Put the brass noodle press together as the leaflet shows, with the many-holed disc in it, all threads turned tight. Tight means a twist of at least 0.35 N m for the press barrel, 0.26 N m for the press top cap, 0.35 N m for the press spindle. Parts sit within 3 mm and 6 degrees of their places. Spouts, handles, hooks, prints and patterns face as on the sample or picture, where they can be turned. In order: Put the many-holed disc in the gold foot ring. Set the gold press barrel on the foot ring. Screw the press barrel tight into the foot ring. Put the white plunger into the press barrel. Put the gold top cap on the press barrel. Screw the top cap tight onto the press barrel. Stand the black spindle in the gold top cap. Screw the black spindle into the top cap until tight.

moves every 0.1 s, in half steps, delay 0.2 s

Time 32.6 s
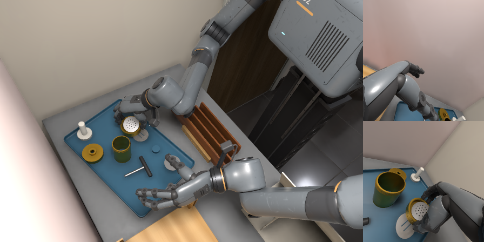C555 R484693378500600500403500523061t517509624i527587625m506585625r487542557e550652453 L504658317421537548552500586096t517513622i529394623m506393625r487460567e594574283

R560502450500474498500e508504494
R556506448500478498500
R548510450500480500500
R533510461498486500500
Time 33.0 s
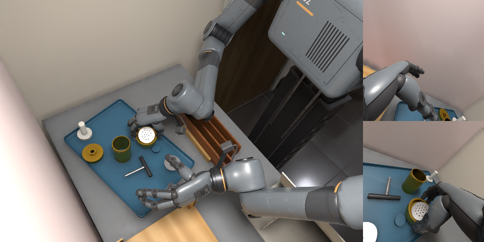C555 R497694367500600500400500503061t517509624i527587625m506585625r487542557e552653451 L504658317421537548552500586096t517513622i529394623m506393625r487460567e594574283

R519506475498494500500
R508504488
hold
hold
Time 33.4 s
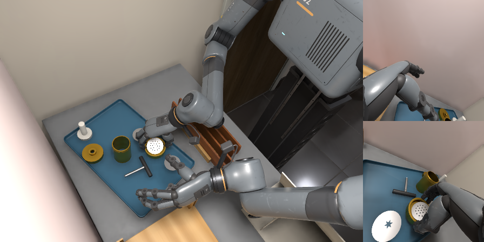C555 R502696361500600500400500497061t517509624i527587625m506585625r487542557e553653449 L504658317421537548552500586096t517513622i529394623m506393625r487460567e594574283

hold
R500498506
R500498512
R500500512
R500504508
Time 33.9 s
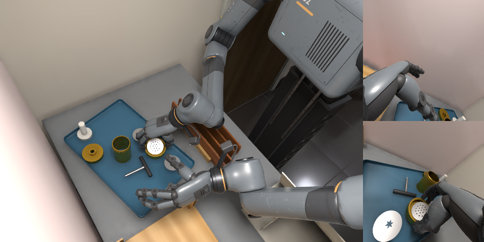C555 R502696362500600500400500497061t517509624i527587625m506585625r487542557e553653450 L504658317421537548552500586096t517513622i529394623m506393625r487460567e594574283

R500510504
R502514500
R502512500
R500508500
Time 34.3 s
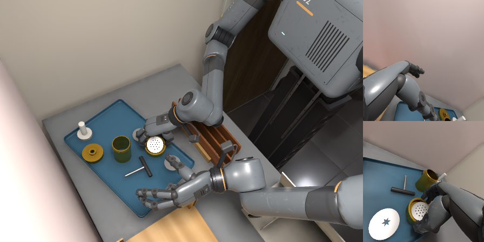C555 R502698363500600500400500497061t517509624i527587625m506585625r487542557e554653451 L504658317421537548552500586096t517513622i529394623m506393625r487460567e594574283

R500504502
R500504504t501521498r500501500
R500504506
R500502506
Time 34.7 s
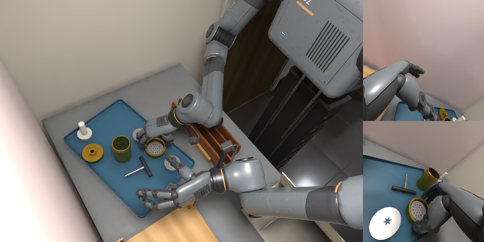C555 R502699363500600499400500497061t517509624i527588625m506585625r487542557e554653451 L504658317421537548552500586096t517513622i529394623m506393625r487460567e594574283

hold
hold
hold
R500498500500500500500
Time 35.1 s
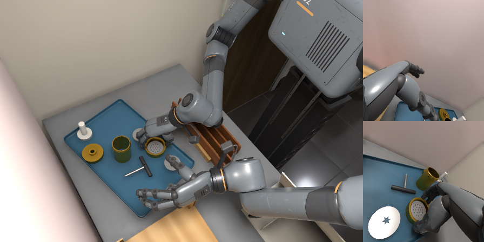C555 R502699363500600499400500497061t516509624i527588625m506585625r486543557e554653451 L504658317421537548552500586096t517513622i529394623m506393625r487460567e594574283

hold
hold
hold
R500498500
hold
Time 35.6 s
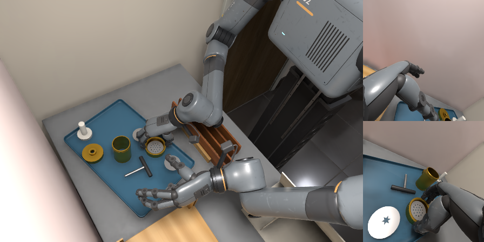C555 R502699364499600499400499497061t516509624i527587625m506585625r486543557e554653452 L504658317421537548552500586096t517513622i529394623m506393625r487460567e594574283

hold
hold
R500504500t501515499i500492500m500494499
R500506500502498498500t500504500i500498500m500498500
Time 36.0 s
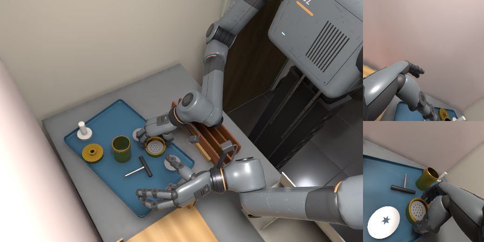C555 R502699364500600499400499497061t516509624i527587625m506585625r486543557e554653452 L504658317421537548552500586096t517513622i529394623m506393625r487460567e594574283

R500506500502494498500t500499500i500501500m500501500
R498506498502490498500t500499500i500501500m500501500
R498510496500488498500t500499500i500502500m500502500
R498514494500490498500t500498500i500502500m500503500
